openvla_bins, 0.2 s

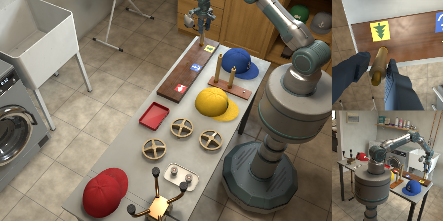R 221 -500 1968, 1 61 79, -82 46 -35, 34. Base. Camera 1422, 0 -61 -80

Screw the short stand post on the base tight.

132 131 126 126 73 56 95 128 128 128
